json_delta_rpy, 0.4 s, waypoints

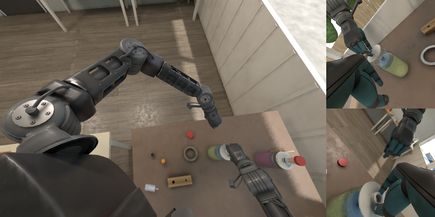R 486 -156 218, 26 -11 -96, 42 91 1, 12, tips 14 27 124, 15 65 125, 6 45 63, -10 43 56. L 525 17 217, 27 -11 -96, 22 97 -5, 12, tips 15 -28 124, 15 -66 126, 6 -43 74, -10 -40 66. Base. Head 52 69. Camera 195 44 921, 22 28 -93, 78 -62 0

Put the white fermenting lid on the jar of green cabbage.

{"right": {"position": {"x": 2.9, "y": 0.5, "z": -2.2}, "rotation": {"roll": 0.0, "pitch": -0.2, "yaw": 0.0}, "grip": 0.00, "thumb": {"thumb_x": 1.4, "thumb_y": 14.0, "thumb_z": -3.5}, "index": {"index_x": 2.1, "index_y": -13.4, "index_z": -4.1}, "middle": {"middle_x": 0.0, "middle_y": 0.0, "middle_z": -0.1}, "ring": {"ring_x": 0.0, "ring_y": 0.0, "ring_z": -0.1}}, "left": {"position": {"x": -0.2, "y": -0.2, "z": 0.0}, "grip": 0.13, "thumb": {"thumb_x": 0.2, "thumb_y": -0.1, "thumb_z": 0.0}, "index": {"index_x": 0.5, "index_y": 0.4, "index_z": 0.0}, "middle": {"middle_x": -0.2, "middle_y": -0.1, "middle_z": 0.1}, "ring": {"ring_x": 0.0, "ring_y": 0.0, "ring_z": 0.1}}, "base": {"forward": 0.0, "left": 0.2, "turn_left": 0.0}}
